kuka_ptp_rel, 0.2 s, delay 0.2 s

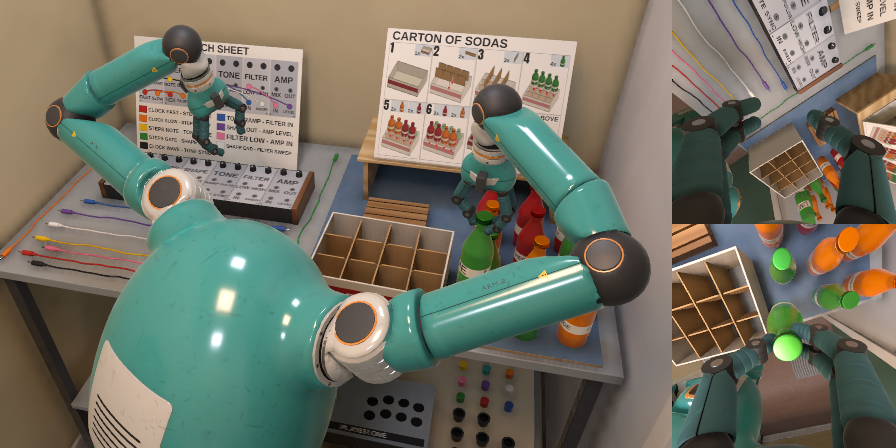R joints 142 80 -81 113 -61 97 -39, 425 -193 270, 9 2 -100, 26 -97 0, 12, tips 0 -14 144, 12 15 146, -12 15 146. L joints 145 124 -69 135 -56 106 46, 292 352 279, 28 -2 -96, 96 -4 28, 49, tips 0 34 145, 12 -32 147, -12 -33 146. Torso joints 391. Base. Camera -357 -602 955, 55 54 -63, 69 -72 -2

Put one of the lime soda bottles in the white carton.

R: PTP_REL {A1 2.26, A2 -7.14, A3 -1.33, A4 -1.84, A5 1.06, A6 -2.56, A7 4.89}
R: GRIP(0.0)
L: PTP_REL {A1 -0.10, A2 -0.03, A3 -0.13, A4 0.13, A5 -0.08, A6 -0.16, A7 0.06}
L: GRIP(49.7)
